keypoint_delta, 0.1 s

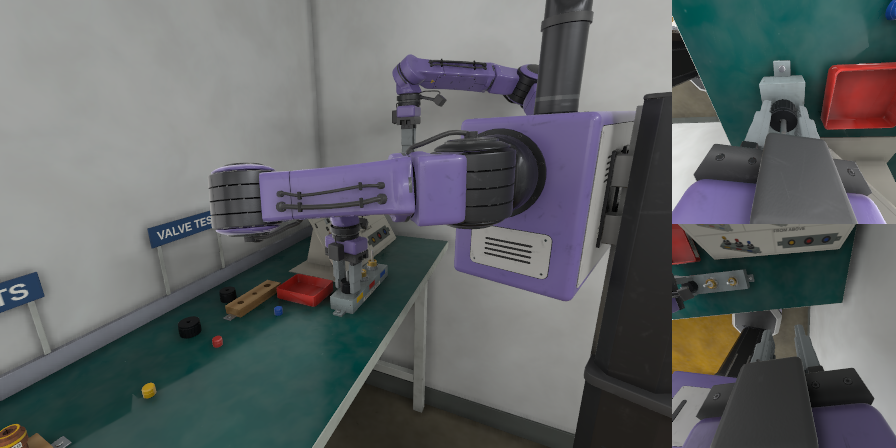R 209 71 993, 0 100 0, 41 0 91, 31. L 10 365 739, 0 100 0, -74 0 67, 36. Base. Camera 419, -1 27 96, 100 5 0

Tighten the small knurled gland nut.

R500500500 L499500501505500488496500511 B500500500
